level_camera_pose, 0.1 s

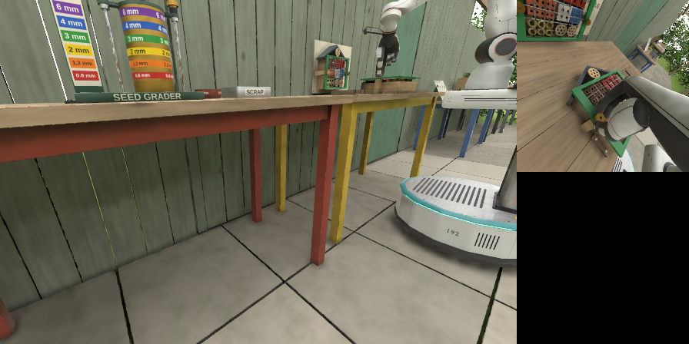R 726 -112 1409, -1 100 0, 53 1 85, 17, tips 22 49 177, 34 86 178, 9 87 177, -15 61 80, -31 59 72. Base. Camera 807, -1 33 94, 100 2 0
R682472602499600500553501585017t500500500i500500500m500500500r500500500l500500500 B500500500

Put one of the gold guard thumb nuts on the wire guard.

R681472603500600499584500554001t502518495i498491496m500492496l501500500
